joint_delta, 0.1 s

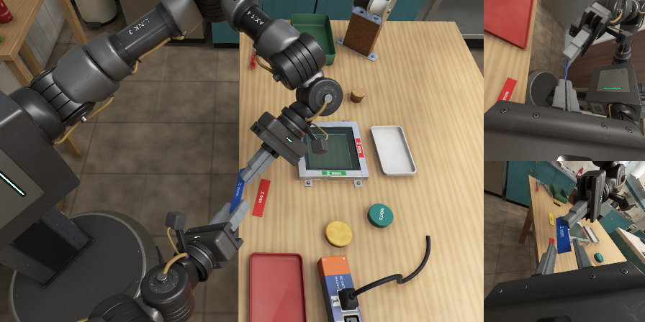R joints 104 -10 -114 76 10 16 -121, 484 312 142, -13 95 -30, 65 31 69, 33. L joints -38 118 29 92 -34 77 -77, 464 379 157, -15 -85 -50, -62 -31 72, 1. Torso joints 534. Camera 662 93 767, -32 42 -85, 79 62 1

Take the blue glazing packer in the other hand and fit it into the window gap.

R500500500500500500500507 L500500500500500501500499
